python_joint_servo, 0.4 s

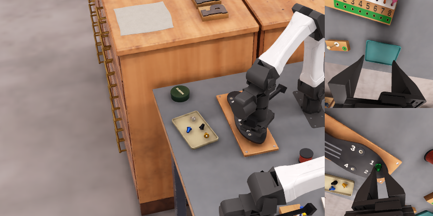R joints 32 5 115 60 91 -15, 275 -186 833, 1 -2 -100, -73 68 -2, 19. L joints -1 24 78 77 88 2, 396 295 889, 1 -4 -100, -4 100 -4, 75. Camera 725 1032 2048, -8 -75 -66, -99 16 -6
right.servo_j([0.551, 0.094, 2.002, 1.050, 1.592, -0.269])
right.gripper.move(0.019)
left.servo_j([-0.009, 0.417, 1.368, 1.352, 1.531, 0.033])
left.gripper.move(0.075)

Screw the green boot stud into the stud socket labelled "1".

right.servo_j([0.570, 0.086, 2.012, 1.047, 1.595, -0.383])
right.gripper.move(0.002)
